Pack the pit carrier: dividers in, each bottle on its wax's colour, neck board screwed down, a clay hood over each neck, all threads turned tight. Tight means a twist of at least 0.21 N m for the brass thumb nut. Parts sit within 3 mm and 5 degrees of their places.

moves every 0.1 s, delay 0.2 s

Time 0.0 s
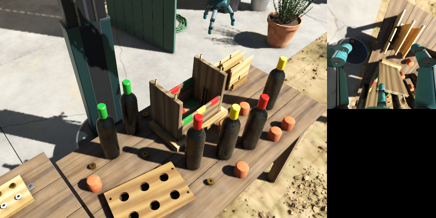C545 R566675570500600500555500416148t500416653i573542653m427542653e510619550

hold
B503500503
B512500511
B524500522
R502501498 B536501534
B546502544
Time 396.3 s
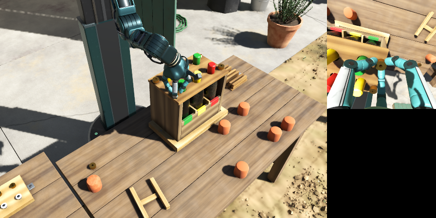C545 R513683454502600501409502459020t500481650i515509649m484509649e468641504

R498500500i477488485
Ri477488485
R499500499i476488485
Ri476488485
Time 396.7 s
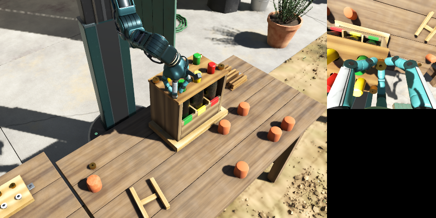C545 R512683454502600501409502459020t500481650i515509649m484509649e467642504

R500501499i477489485
R500503500i477489485
R500504500i477489485
R500504500i477489485
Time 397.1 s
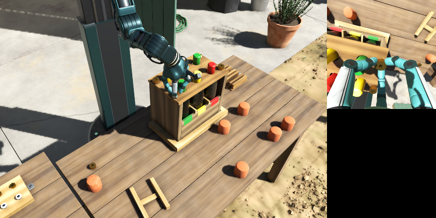C545 R512683454502600501409502459020t500481650i515509649m484509649e467642504

Ri477489485
R500501500i477489485
Ri477489485
Ri477489485
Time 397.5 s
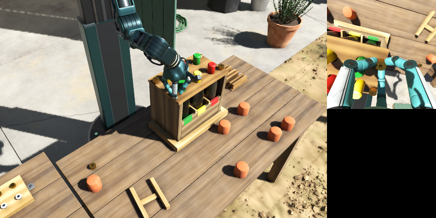C545 R512685454502600501409502459020t500481650i515509649m484509649e467642504

R500499500500504500500t500516492i479490487m521487486
R500499500500521501500t500513494i483492491m518489490
R501499501499540502500t500510495i485494492m515491491
R501499502499552502500t500509496i488495494m513492493
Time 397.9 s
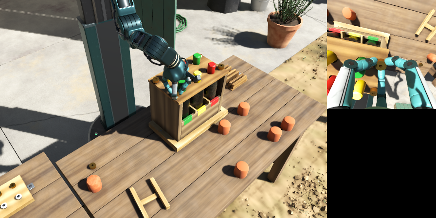C545 R512685454502600501405502470020t500481650i515509649m484509649e467643506

R501500501499553501500t500506497i491497496m509494495
R501500501500540500500t500502499i496499498m503498498
R501499500500520500500t500501500i499500500m501500500
R501500500500487500500t500501500
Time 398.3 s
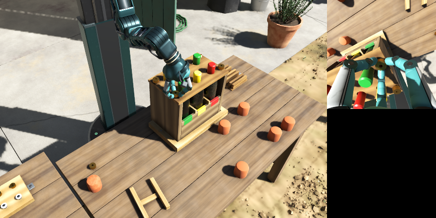C545 R512685454500600500408500538022t500480650i516509650m483510650e465648515

R501500500500459500500
R500500500500446500500
R500500500500446500500t500498501i502501501m498501501
R500500500500460500500t500502500i496498499m503498499
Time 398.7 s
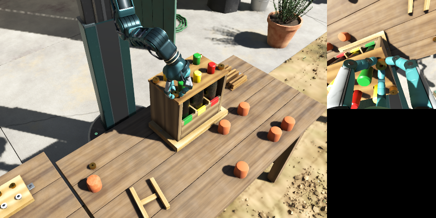C545 R512685454500600500400500496024t500479651i517510651m482510650e466645510

R500500500500480500500t500506498i491495497m509495497
R500500500500512500500i491495496
R500500500500540500500t500504499i495497498m506496498
R500500501500554500500t500504498m506496497
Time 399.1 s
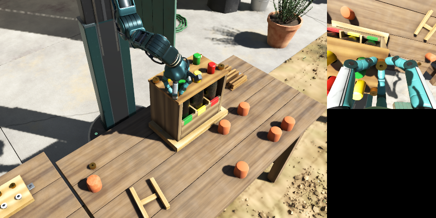C545 R513685454500600500405500468022t500480651i516509651m483510651e467643506

R500500501500554499500t500503499i496498498m505497498
R500500500500541499500t500501499i498499499m502499499
R500500500500521500500t500499500i500500499m499500500
R500500500500488501500i501500500
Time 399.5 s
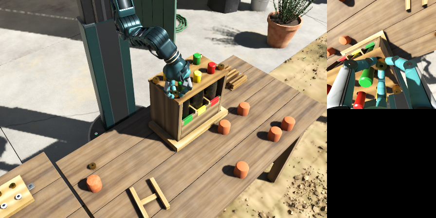C545 R513685454500600500407500538023t500479651i517510651m483510651e465648515

R500500500499459500500
R500500500500446500500
R500500499500446500500t500500501i503502501m498501501
R501499499500460499500i500500501m501500500
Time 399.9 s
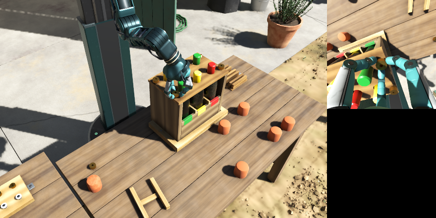C545 R512685454499600500400499496026t500478651i518510651m482511651e466646510

R501499500500480499500t500504499i494497498m506497498
R500500501500512500500t500508496i489493495m511494495
R499500501500540501500t500504498i494496497m506496497
R499500501500554500500i497498499m505497498
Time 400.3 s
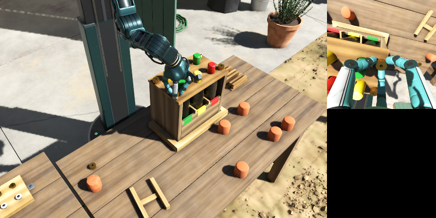C545 R513685454500600500405500468023t500480651i516509651m482510651e467643506

R500499500500554499500t500502499m504498498
R500499500500541499500t500501500i499499500m501499500
R501499500500521500500t500500499i500500499m499500500
R500500500500489500500t500499500
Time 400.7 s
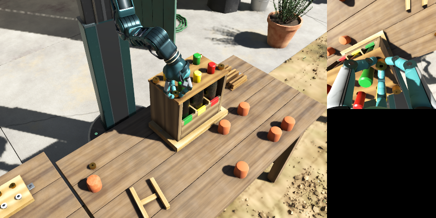C545 R512685454500600500407500537024t500479651i517510651m482510651e465648515

R500500500499460500500
R500500500499446500500
R500500500500446500500t500500501i503502502m498501501
R501500500501460500500i500500501m501500500
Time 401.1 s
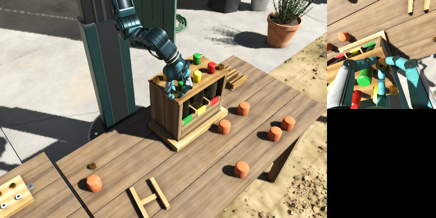C545 R512685454500600499400500496026t500478651i518510651m481511651e466646510

R501500500501480500500t500504499i495497498m506496498
R500500500500512500500t500509496i488493494m513493494
R499499500500540500500i490494495m511494495
R499499500500554500500t500505498i494496498m508495497
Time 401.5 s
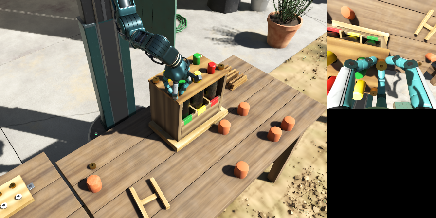C545 R513685454500600500405500468023t500480651i516510651m483510651e467643506

R500499500500554500500t500503499i495497499m506497498
R500499500499541499500t500501499i498499499m502499499
R500499501499521499500t500499500i500500499m500500499
R500499501499488500500i501500499m499501500
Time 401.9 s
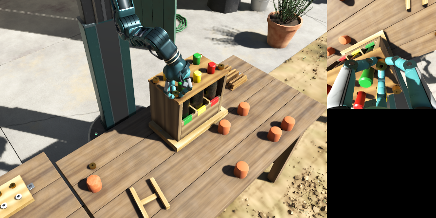C545 R513685454500600500407500537023t500480651i517510651m483510652e465648515

R500500500500460501500
R500500499500446501500
R500500499500446500500t500500501i503502502m501500501
R501499500500460499500i500500501m502499499
